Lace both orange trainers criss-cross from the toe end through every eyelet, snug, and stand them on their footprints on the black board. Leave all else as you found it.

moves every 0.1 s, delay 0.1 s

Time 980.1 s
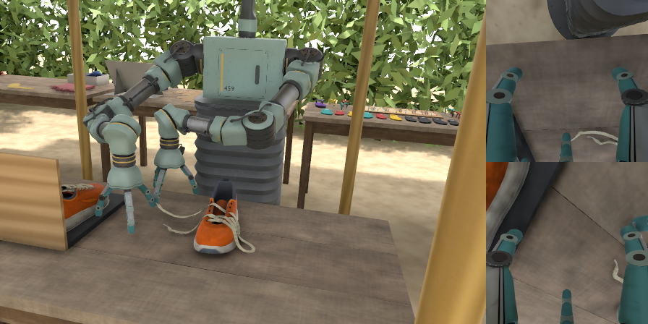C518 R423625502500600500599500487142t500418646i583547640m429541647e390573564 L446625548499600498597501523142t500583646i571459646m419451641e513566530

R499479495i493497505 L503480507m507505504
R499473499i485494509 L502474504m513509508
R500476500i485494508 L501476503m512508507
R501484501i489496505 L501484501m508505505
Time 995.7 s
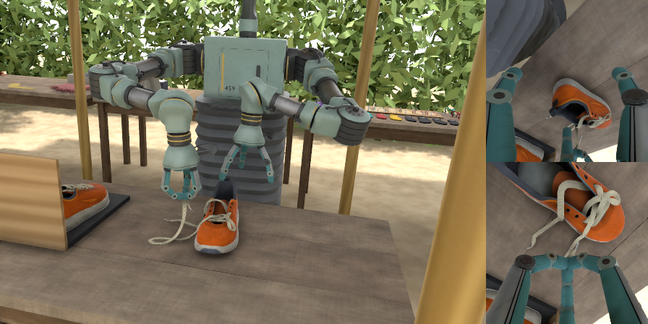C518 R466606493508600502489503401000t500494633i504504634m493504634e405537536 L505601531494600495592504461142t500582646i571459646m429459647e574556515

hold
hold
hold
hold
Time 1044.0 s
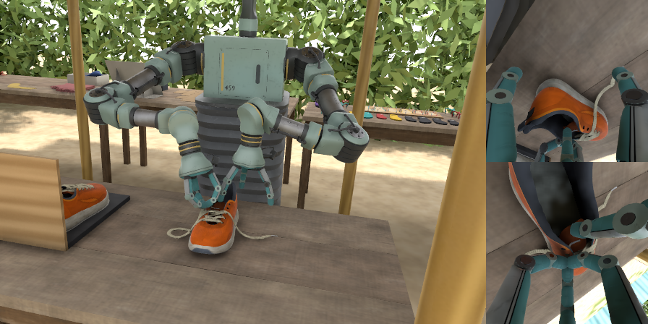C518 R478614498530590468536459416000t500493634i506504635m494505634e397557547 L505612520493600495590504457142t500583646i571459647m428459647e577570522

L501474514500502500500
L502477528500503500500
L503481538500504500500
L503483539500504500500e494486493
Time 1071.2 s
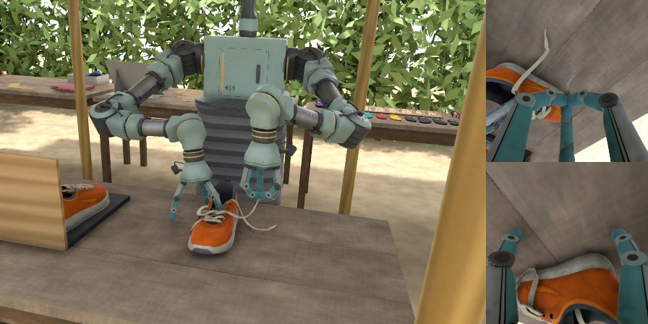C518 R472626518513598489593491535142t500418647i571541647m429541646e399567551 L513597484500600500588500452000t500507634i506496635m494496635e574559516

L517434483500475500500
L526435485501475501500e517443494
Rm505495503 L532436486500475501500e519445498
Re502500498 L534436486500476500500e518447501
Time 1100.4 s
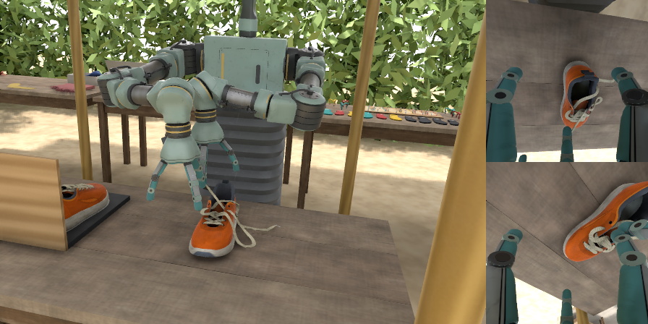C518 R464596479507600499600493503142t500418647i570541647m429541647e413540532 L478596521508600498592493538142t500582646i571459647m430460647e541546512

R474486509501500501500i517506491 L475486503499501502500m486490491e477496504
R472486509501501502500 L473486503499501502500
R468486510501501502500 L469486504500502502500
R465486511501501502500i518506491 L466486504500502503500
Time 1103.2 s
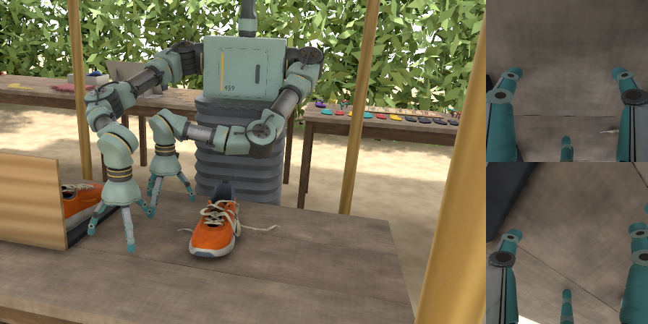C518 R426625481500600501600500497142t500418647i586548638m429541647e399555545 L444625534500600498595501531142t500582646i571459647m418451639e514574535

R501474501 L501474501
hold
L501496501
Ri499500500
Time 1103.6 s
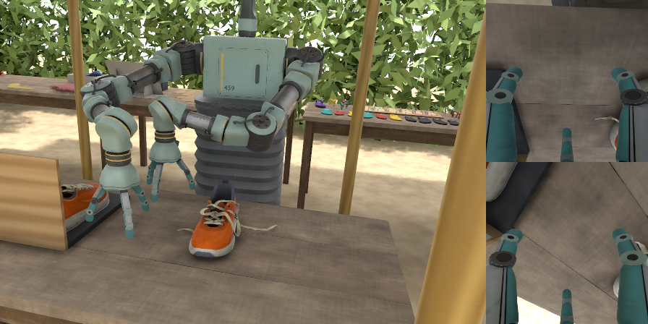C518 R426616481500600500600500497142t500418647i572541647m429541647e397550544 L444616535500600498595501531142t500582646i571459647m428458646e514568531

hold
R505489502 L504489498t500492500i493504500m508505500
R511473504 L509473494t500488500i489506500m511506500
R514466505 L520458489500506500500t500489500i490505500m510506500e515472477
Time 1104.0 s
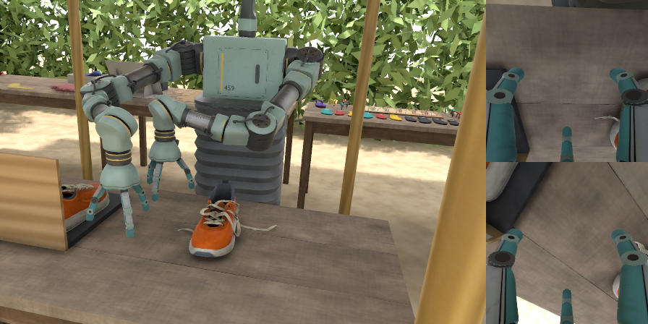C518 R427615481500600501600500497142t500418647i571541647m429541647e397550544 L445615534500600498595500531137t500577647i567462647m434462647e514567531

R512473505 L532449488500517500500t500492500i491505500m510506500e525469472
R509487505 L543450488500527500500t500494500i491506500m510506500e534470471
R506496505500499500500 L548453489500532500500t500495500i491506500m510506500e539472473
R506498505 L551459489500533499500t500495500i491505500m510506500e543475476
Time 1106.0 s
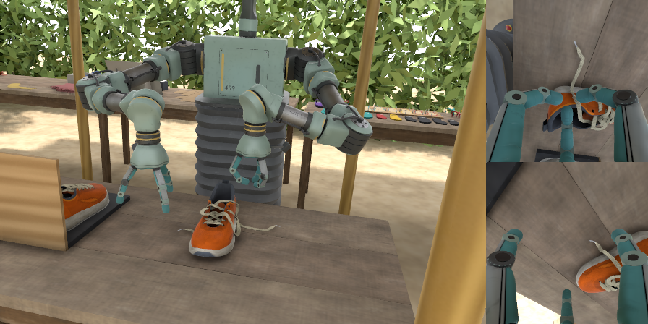C518 R444606493504600497599496511142t500418647i571541647m429541647e393547546 L510604514500600500550500413020t500523633i514492632m487492632e577563519

R515498514499495499500 L517520497500514500500t500495500
R516498515499495499500 L515519497500513500500t500500499i499501500m501501500
R516498515499495499500 L514518498500512500500t500498499i496503498m504503498
R517498516499495499500 L512516498500511500500t500499500i499500500m501501499
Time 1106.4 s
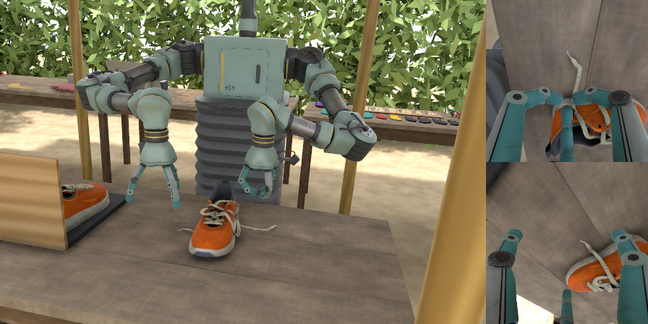C518 R449606497505600496599496516142t500418647i571541647m429541647e393547546 L516611513500600500535500406015t500518632i513493632m488493633e582570524

R517497516499495499500e504507499 L511514498500510500500t500496499i497502498m503502497
R517497516499495499500e504507499 L510513498499508500500t500498501i502499501m498499501
R517498516498495498500 L510512499499507500500
R518498517498495498500 L508510500499507500500e505508509
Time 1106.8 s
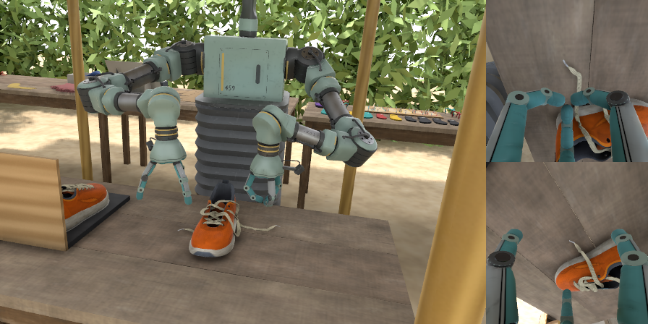C518 R454606502507600495597495522142t500418647i571541647m429541647e393549546 L520617512500600500524500403011t500515632i512494631m489494631e585576529

R519498518498495498500 L507509500500506500500e505504505
R519497518499495499500 L505507499500505500500e504502503
R519498518499494499500 L505506500500504500500
R519497518498494499500 L504504500500504500500
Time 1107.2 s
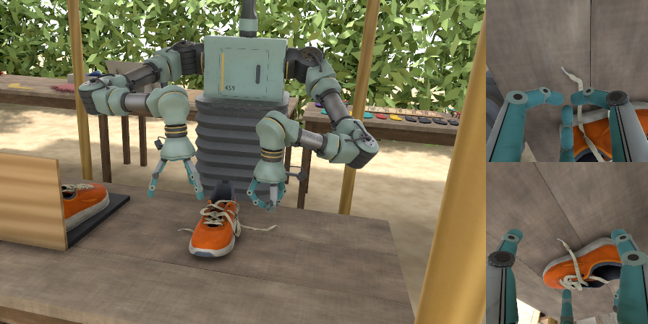C518 R461605508509599493596493528142t500418647i571541647m429541647e394550546 L522620511500600500517500402013t500515633i513493632m488493633e587578531

R520497519498494499500 L503503500
R520498519498494499500 L502502501500502500500
R521498520498494498500
R517498516498495498500
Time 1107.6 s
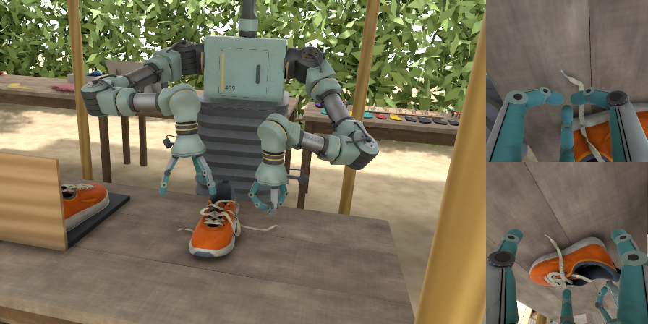C518 R468605513510599491594493535142t500418647i571541647m429541647e396551545 L523622511500600500514500401013t500515633i513493632m488493633e588579532

R511498511499497499500 L500499500
hold
hold
hold
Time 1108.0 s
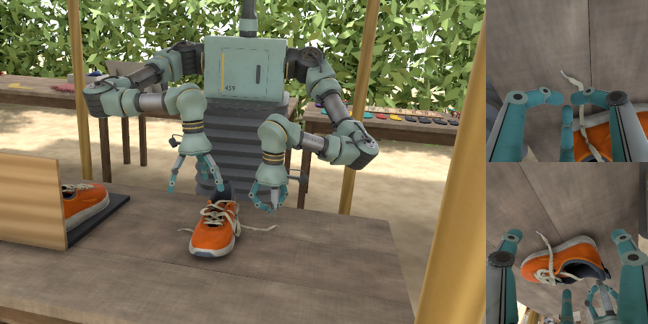C518 R471605517512599491592493538142t500418647i571541647m429541647e398551544 L523622511500600500514500401013t500515633i513493632m488493633e588579533

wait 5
L498508497500487500500
L497517492500473500500
L497525489500462500500e490515509
L498525488500462500500e489516510
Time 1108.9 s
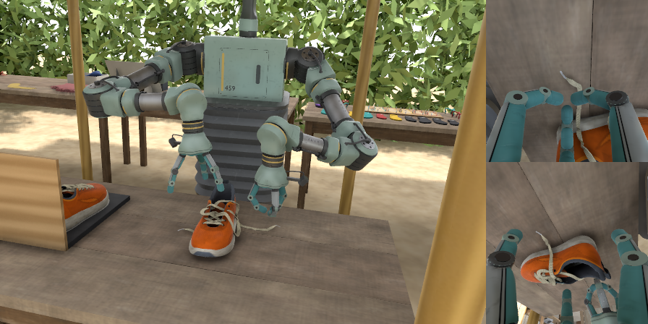C518 R471605517512599491592493538142t500418647i571541647m429541647e398551544 L522624510500600500526500403013t500515633i513493632m488493633e587580533

L498520492499472500500e491514509
L499514496
L500510499
L500507501
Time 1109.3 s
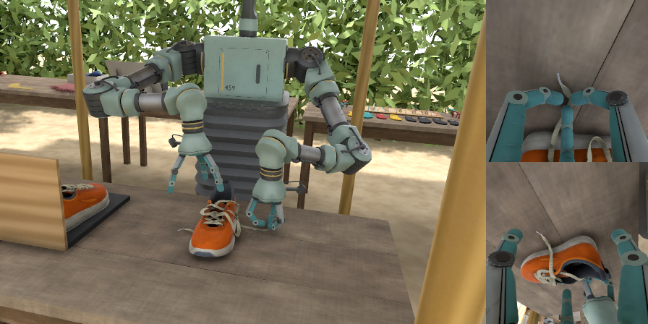C518 R471605517512599491592493538142t500418647i571541647m429541647e398551544 L522632506500600500558500418013t500515633i513493632m488493633e584585536

L500505501
hold
hold
hold
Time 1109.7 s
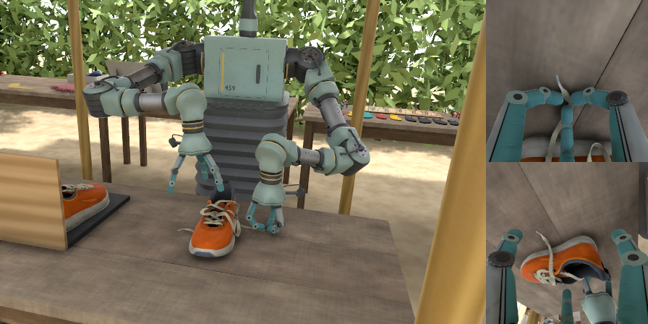C518 R471605517512599491592493538142t500418647i571541647m429541647e398551544 L521634506500600500558500419013t500515633i513493632m488493632e584586537

Lt500495500i496502501m504502501
hold
Lt500495500i495502500m504502500
Lt500495500i495503499m504503500
Lt500495500i495503499m504503500
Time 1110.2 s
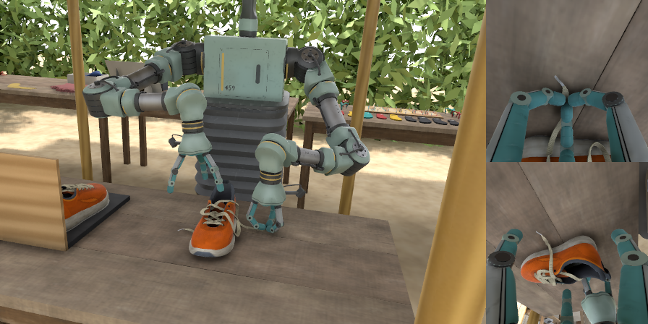C518 R471605517512599491592493538142t500418647i571541647m429541647e398551544 L521634506500600499558500419005t500510633i509495633m491495632e584586537

Lt500495500i495503500
Lt500499499i495503499m504503500
Lt500498498i498501498m501501499
L501500502t500495497i495503496m504503497
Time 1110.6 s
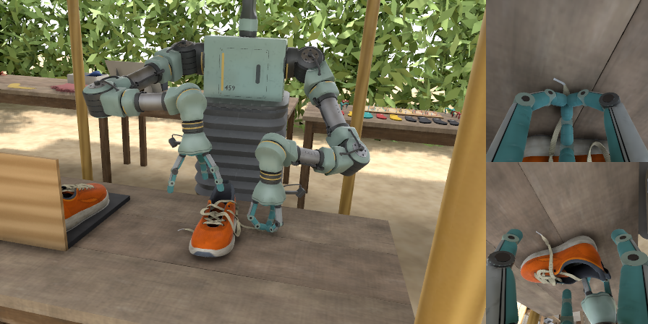C518 R471605517512599491592493538142t500418647i571541647m429541647e398551544 L521634506500600499558500419000t500508634i507496634m493496633e584586537

Lt500493496i492504494m507504495
Lt500493496
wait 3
L500487500501496500500
L500473497501492500500
L501456490500488500500m506504495
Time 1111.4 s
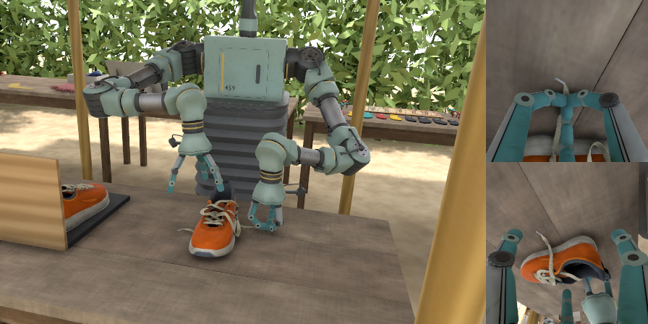C518 R471605517512599491592493538142t500418647i571541647m429541647e398551544 L522633506500600500560500420000t500507634i507495634m494496633e584586537

L501447484500487500500
L501441479500487500500e502454468
L501437476500487500500e499450468
L501435474500487500500e498448470
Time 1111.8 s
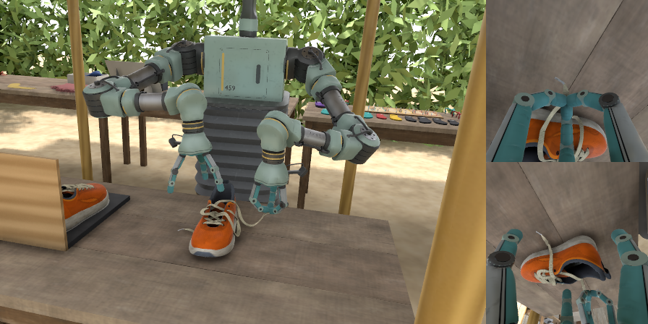C518 R471605516512599491592493538142t500418647i571541647m429541647e398551544 L522615501500600500571500430000t500507634i507495634m494496633e586573527

L502435473500487500500
L501435473500487500500
L501435473500487500500
L501435473500487500500
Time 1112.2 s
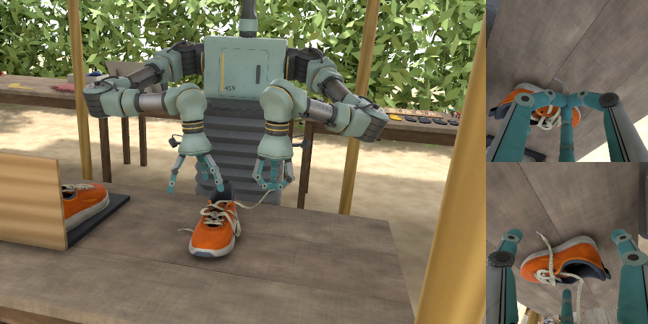C518 R471605517512599491592493538142t500418647i571541647m429541647e398551544 L522594491500600500581500441000t500507634i507495634m494496633e585554518

R500501501 L501436474500487501500e491448486
R500515501 L501444477500487501500e491455490
R500529501 L501454482500487500500e491463493
R500534502 L502469489500488500500e494474496
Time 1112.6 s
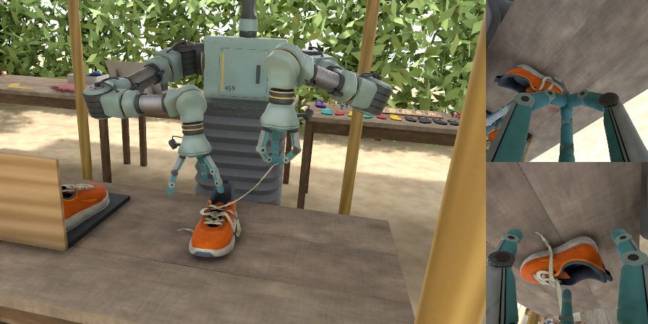C518 R471607517512599491592492538142t500418647i571541647m429541647e398552544 L522574482499600500589500455000t500507634i507495634m494496633e583536513

R500529501 L502480495500488500500e497483498
R500523501 L502488499500487500500e498491499
R500521501 L502492500500487500500e500492500
R501520501 L502493501500487500500e500492500
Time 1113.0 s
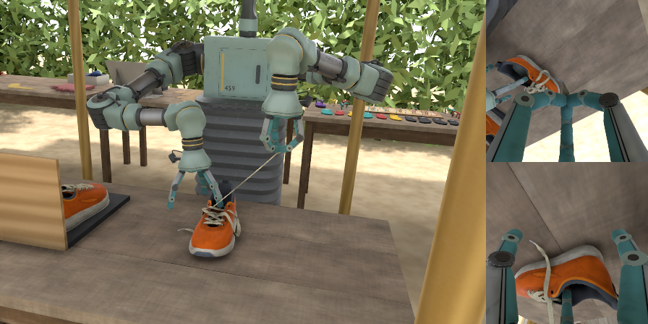C518 R471618516512599491592492538142t500418647i571541647m429541647e399561547 L523567480500600500595500468000t500507634i507495634m494496633e583528512

R501520501 L502493501500487500500e500491499
R500516501 L502493501500487500500e500493500
R500511501 L502492500500487500500e498493499
R500506501 L502492500500487500500
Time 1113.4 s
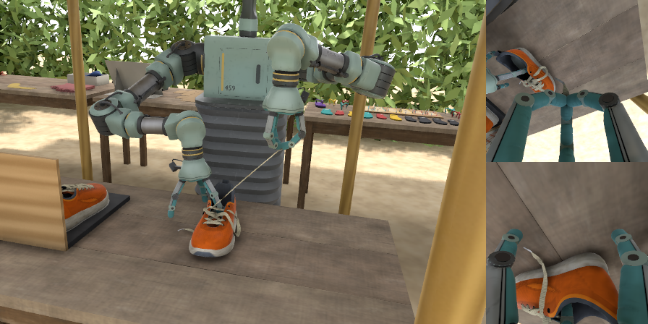C518 R471624517512599491592492538142t500418647i571541647m429541647e400566549 L523565480500600500599500483000t500507634i507495634m494496633e583524512

R500503501 L502492501500487500500
R500502501 L502492501500487500500
L502493501500487500500
R500502501 L502492500500487500500
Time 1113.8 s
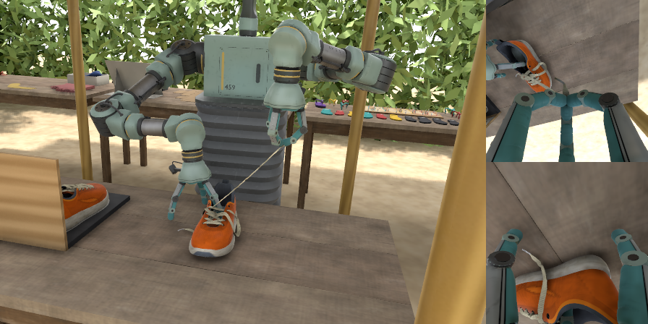C518 R471625517512599490592492538142t500418647i571541647m429541646e400567550 L524563479500600500600500498000t500507634i507495634m494496633e584521512

L502493500500488500500
R500502501 L501494500500492500500
R500502501 L501497501500496500500
R500503501m501499501
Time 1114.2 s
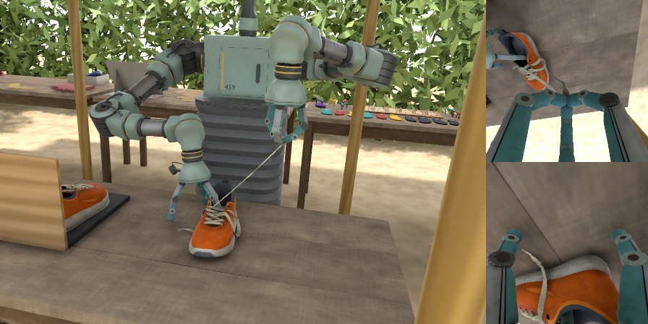C518 R471626516513599490592492538142t500418647i571541647m428542646e400567551 L524561479500600500599500511000t500507634i507495634m494496633e584518512

R500503501
hold
Rm502498501
hold
hold
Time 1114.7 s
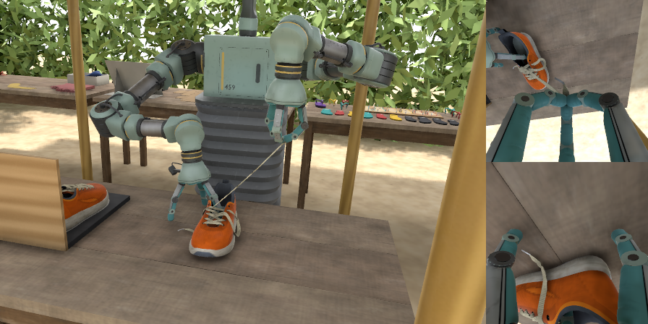C518 R471626516513599489592492538142t500418647i571541647m428542646e400567551 L524561479500600500599500511000t500507634i507495634m494496633e584518512

Rm503497502 Lt500493495i492506493m507505494
L501497500t500491493i489507491m509506492
L502496500
L503495500
Rm503497502 L504495500
Rm504497502 L504494500
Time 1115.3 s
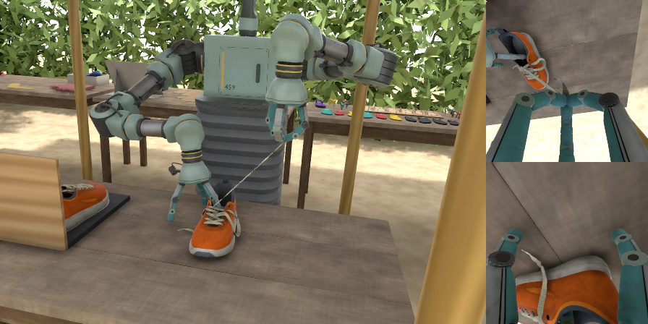C518 R471626516513599489592492538142t500418647i571541647m428542646e400567551 L525560479500600500599500511000t500507634i507495634m494496633e585517512

L504494499
Rm504496502 L503494500
L503495500
L503495500
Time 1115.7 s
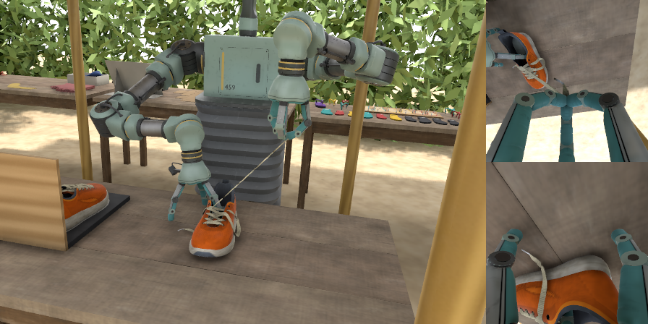C518 R471626516514599489592492538142t500418647i571541647m428542646e399567551 L526559478500600500599500511000t500507634i507495634m495496633e585516513

L504495499
L504494499
Rm504496502 L504494499
L503494500
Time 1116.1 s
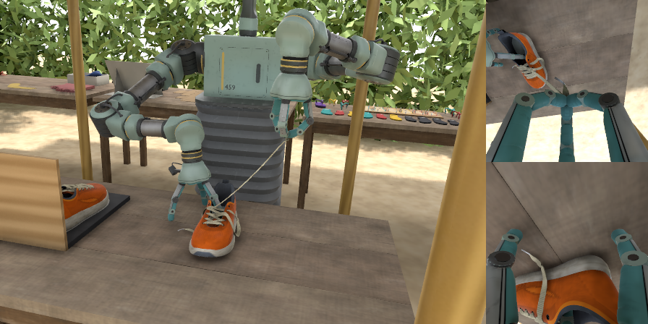C518 R471626516514599489592492538142t500418647i571541647m428541646e400568551 L527557478500600500599500511000t500506634i507495634m495497633e586515513

L503495500
L503495500
L504495500
Rm505496503 L504494500
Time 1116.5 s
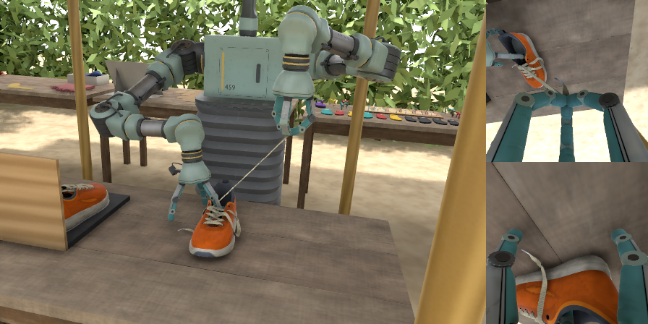C518 R472626516514599489592492538142t500418647i571541647m428541646e400568551 L528556478500600500599500511000t500506634i507495634m495497633e586514513

L504494500
L504494499
R500499501500500500500 L500499501
hold
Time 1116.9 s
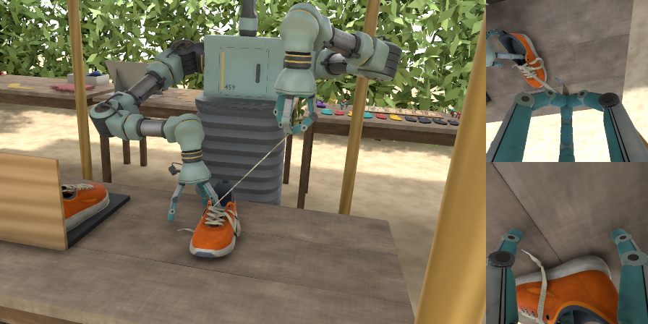C518 R471626516514598489592491538142t500418647i571541647m428542646e400568551 L529555477500600500599500511000t500506634i507495634m495496633e587513514

hold
Rm506496502 L499499502
hold
hold
hold
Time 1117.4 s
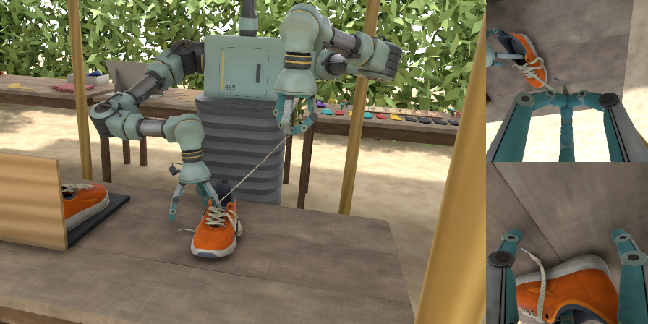C518 R472626516514598489592491539142t500418647i571541647m429540647e399568552 L529555477500600500599500511000t500506634i507495634m495497633e587513514

R499492501m506497502 L501520502501488499500
R499485501m506498502 L501541504501476499500
R499479501m505498502 L502560505502466498500
R500476501 L502563506501463498500
R500468501m502499501 L498562507501463497500e498535499
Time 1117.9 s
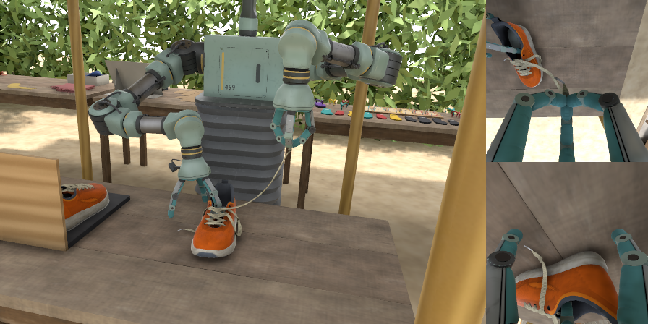C518 R471622516514598489592491538142t500418647i571541647m431539647e399565550 L529566478501600502595499532000t500506634i507495634m495497633e588519514

R500460501 L493559510501463497500
R500453502m500501500 L484555513501463497500
R501453505500501501500m498502499 L477551517501463497500
R507464523502506502500m497502499 L468546521500463497500
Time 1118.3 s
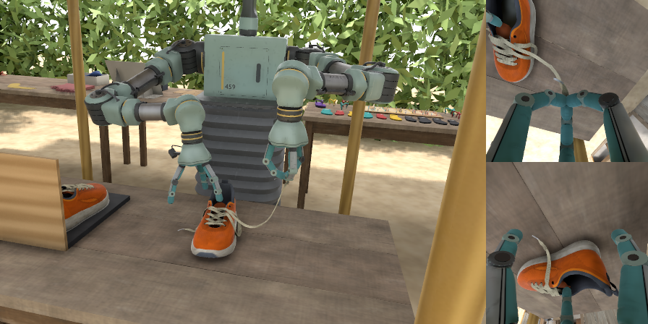C518 R471610516514598489592492538142t500418647i571541647m433539648e398556546 L528587480503600504572495569000t500506634i507495634m495497633e587529513

R514478544504511504500m497502499 L462541525500463496500
R519490561506516505500e523480479 L457535529500463496500
R519494564506516506500e529482477 L458530530500465496500
R513496547504512504500e523489484 L470520523500475498500
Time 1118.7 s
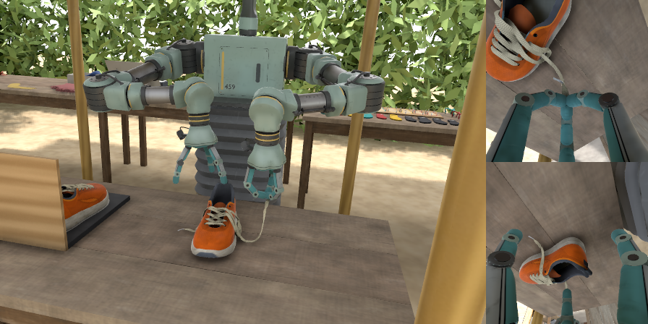C518 R475601527509599491596494529142t500418647i571541647m430541647e401545540 L516602488506600506536492593000t500506634i507495634m495496633e578534511

L484509513
R502499508
L499499501500499500500
hold
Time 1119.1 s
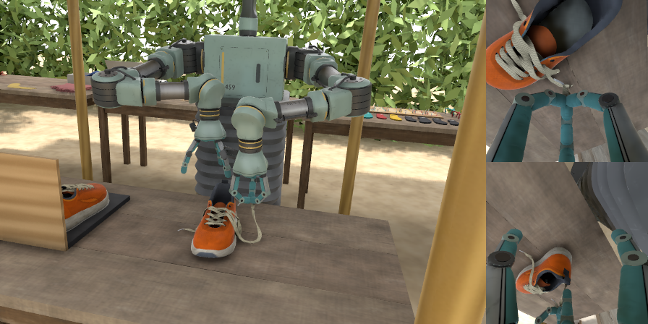C518 R479600539505600494598496518142t500418647i571541647m429541647e406542536 L508607494506600508515492599000t500506634i507495634m495496633e571536510

hold
hold
hold
hold
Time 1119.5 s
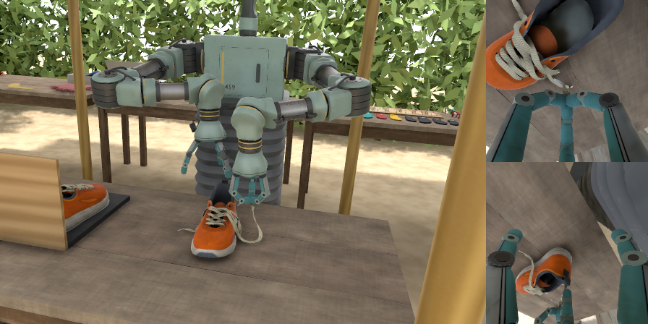C518 R479601539505600494598496518142t500418647i571541647m429541647e406543536 L508607494506599508514491599000t500506634i507495634m495496633e571536510

L500497498499513500500
L499496496498525500500
L497496494498535499500
L494497495498537499500e490511500
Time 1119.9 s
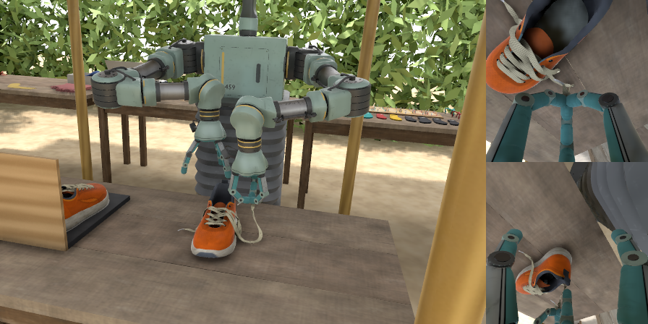C518 R479601539505600494598496518142t500418647i571541647m429541647e406543536 L508607493507600505531493595000t500506634i507495634m495496633e570536510

L491499496498538498500
L487501498498538498500
L484503499499538497500
L482504501499535497500
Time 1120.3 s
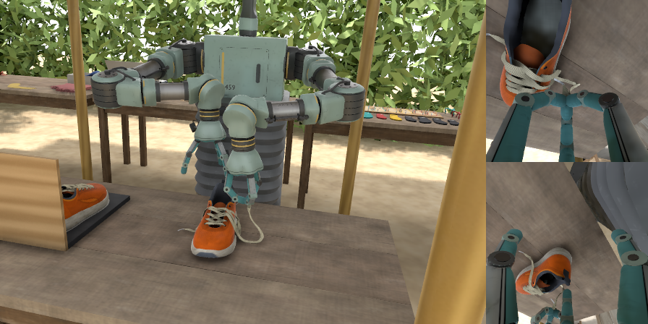C518 R479601539505600494598496518142t500418647i571541647m429541647e406543536 L505607491510599499568493573000t500506634i507495634m495496633e567540510

L486503501499525497500
hold
L498499501
hold
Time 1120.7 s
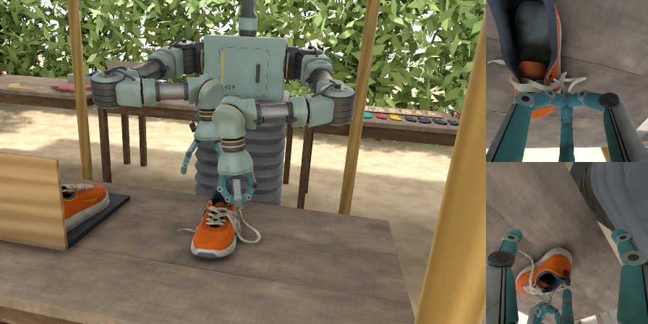C518 R478601539505600494598496518142t500418647i571541647m429541647e406543536 L500608491513599495585491551000t500506634i507495634m495496633e561542510

hold
hold
hold
hold
